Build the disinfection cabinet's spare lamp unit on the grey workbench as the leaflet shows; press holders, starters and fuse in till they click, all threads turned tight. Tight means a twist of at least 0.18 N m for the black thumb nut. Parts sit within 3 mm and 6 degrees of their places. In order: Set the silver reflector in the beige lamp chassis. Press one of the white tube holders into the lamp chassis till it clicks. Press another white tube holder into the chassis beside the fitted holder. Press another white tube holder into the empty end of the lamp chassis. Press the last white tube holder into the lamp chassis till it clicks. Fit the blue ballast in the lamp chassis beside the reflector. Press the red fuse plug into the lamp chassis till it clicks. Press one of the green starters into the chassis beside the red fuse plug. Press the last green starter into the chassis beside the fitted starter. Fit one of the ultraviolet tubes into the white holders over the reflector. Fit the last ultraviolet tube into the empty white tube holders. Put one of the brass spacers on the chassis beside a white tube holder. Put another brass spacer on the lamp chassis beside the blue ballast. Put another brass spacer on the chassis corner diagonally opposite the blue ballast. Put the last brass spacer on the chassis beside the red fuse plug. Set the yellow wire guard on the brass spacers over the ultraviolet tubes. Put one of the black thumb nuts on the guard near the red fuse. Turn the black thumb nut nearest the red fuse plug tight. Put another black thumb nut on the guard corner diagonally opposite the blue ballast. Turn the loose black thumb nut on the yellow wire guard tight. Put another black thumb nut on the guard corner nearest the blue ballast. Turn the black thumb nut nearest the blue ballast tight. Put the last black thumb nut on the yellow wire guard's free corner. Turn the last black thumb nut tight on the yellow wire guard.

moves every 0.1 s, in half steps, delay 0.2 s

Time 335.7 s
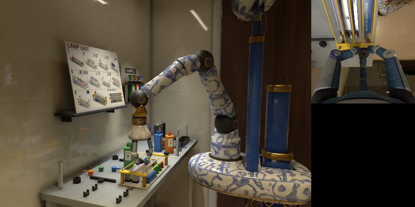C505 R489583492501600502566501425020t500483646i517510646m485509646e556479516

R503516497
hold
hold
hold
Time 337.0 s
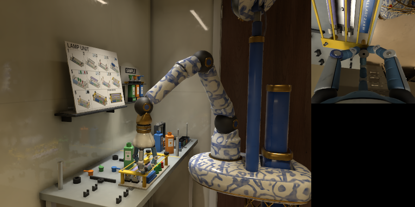C505 R493590489500600501577500436020t500483646i517510646m485509646e554480515

hold
R500504500
R500506500500508500500e501504490
R500504500500548500500e507504484
R500502500500592500500
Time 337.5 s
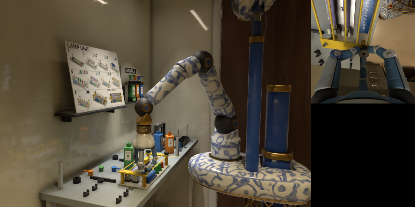C505 R493591489500600501577500436020t500483646i517510646m485509646e554480515

R500502500500614500500
R501502499500618500500e515506470
R501502499500620500500
R501502499500620500500
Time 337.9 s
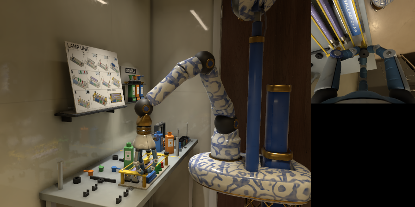C505 R493591489500600501532501405020t500483646i517509646m485510646e556481511

R501502499500620500500e514510469
R501502499500620500500
R500502497501618499500
R500502497501620499500e514518463
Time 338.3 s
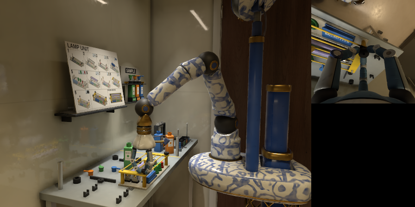C505 R493591489500600501448501415020t500483646i517509646m485509646e559483505

R500502497500620500500
R500502497500620500500
R499502499500620500500e514522460
R499502499501620499500
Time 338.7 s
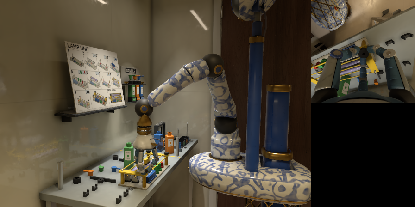C505 R493591489500600501401501485020t500483646i517509646m485509646e562486498

R499502499503620500500
R497502500503620500500e514530460
R497502500500618500500
R499502501500618500500e513534462
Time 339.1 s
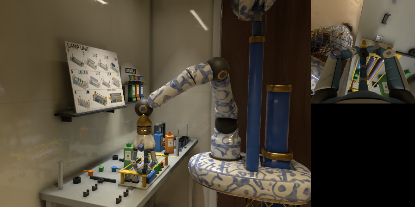C505 R493591489501600501425500566020t500483646i517509646m485509646e565490491

R499502501501620499500
R499502501503622500500
R497502503503620500500e510538465
R499502504501620499500t501513494i481491490
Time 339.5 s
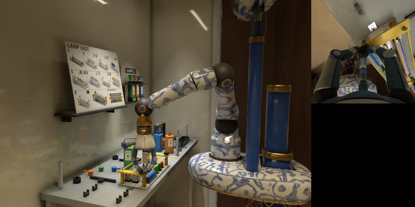C505 R493591489501600500501500600020t500483646i517509646m485509646e568497483

R500502503501620499500
R500502503501620499500e507540470
R500502503503618500500
R501502504501612499500
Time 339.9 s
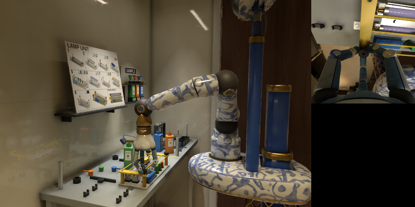C505 R493591489501600500578499563020t500483646i516509646m485509646e569504477

R501502504500572500500
R501502504501528499500e500516492
hold
hold
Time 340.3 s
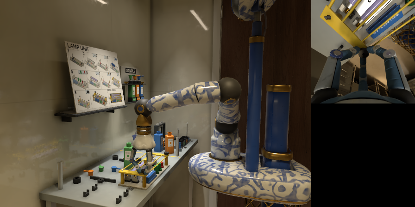C505 R493591489500600500600500495020t500483646i516509646m484509646e571510472

R503502503500502500500t501510496i486493493m512494494
R503502503500504500500t500503499i495498498m504498498
R501502501500494500500t500499500i501500500m499500500
R501502501500474500500t500499500i501501500m499501500
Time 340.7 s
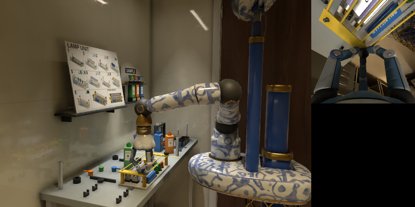C505 R493591489500600500600500492020t500483646i516509646m484509646e571511472

R501502501500436500500t500498500i502501500m499501500
R501502501499404499500t500498500i502501500m499502500e493472518
R501500501499388499500t500495500i504502500m497503500
R500498500500386500500t500495499
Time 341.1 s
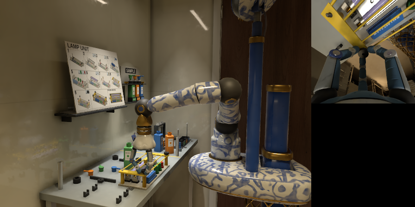C505 R493591489500600500599500512024t500481647i518511646m481509646e571509473

R500498500499384501500e494466525
R500498500499384501500t500498500
R500500500499386501500
R500500500500386500500
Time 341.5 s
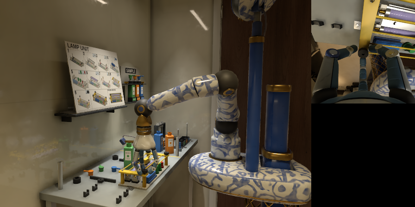C505 R493591489501600501558499581033t500475646i521513646m479512646e569502478

R500498500500386500500e489470531
R500498500499384501500
R501498501499384501500
R501498501500386500500e487476533
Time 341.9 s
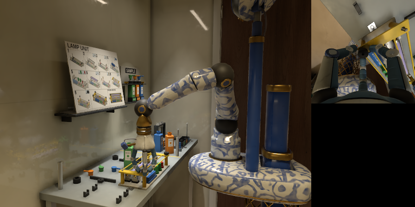C505 R493591489501600501479499598034t500475646i522513646m479512646e567495485

R500498500499388499500
R500500500499386499500
R499498501499386501500e487480533
R500498500499386501500
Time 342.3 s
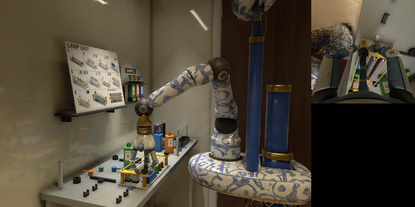C505 R493591489501600501413500550034t500475646i522513646m479512647e564489492

R501498499500386500500
R500500500500384500500
R499498501500384500500e486488528
R500498500500386500500
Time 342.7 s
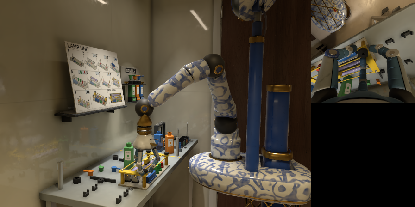C505 R493591489500600501405501470034t500475646i522513646m479512647e562485499

R500498500499386499500
R500500500499386499500
R500500500499386501500e490492524
R501500501499386501500
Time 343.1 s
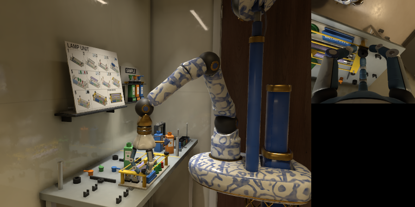C505 R493591489500600501459501409034t500475646i522513646m479512646e558482506

R500498500500386500500
R499498501500386500500
R500500500500386500500e490496521
R501500501500392500500
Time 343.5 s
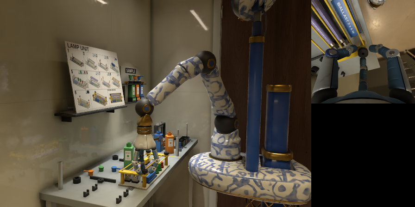C505 R493591489500600501540501408034t500475646i522513646m479512646e556481511

R500498500500430500500
R500498500
hold
hold
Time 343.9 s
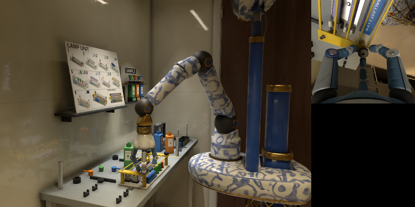C505 R493591489500600501590500456034t500475646i522513646m479512647e554480515

Rt500503500i498499500m502499500
R500500500500500500500t500505500i497498500m504498500
Ri497498500m504498500
Rt500505500i497498500m504498500
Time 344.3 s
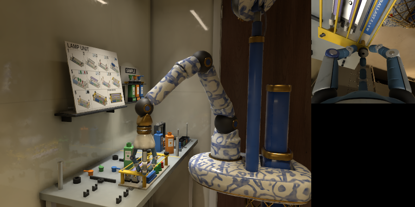C505 R493591489500600501591500458032t500476646i521512646m479512647e554480516

Rt500505500i496498500m504498500
Rt500505500i496498500m504498500
Rt500501500i500499500m501500500
Rt500506497i493496496m508496496
Rt500511494i487492492m514492492
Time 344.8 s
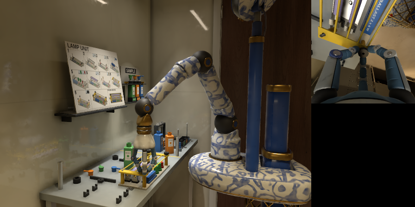C505 R493591489500600501591500458023t500481647i518511647m483510647e554480516

Rt500515492i482490490m518489489
R500498500500508500500t500514493i483491491m517490490
R500498500500546500500
R500498500500590500500t500513494e511502480
R500498500500612500500
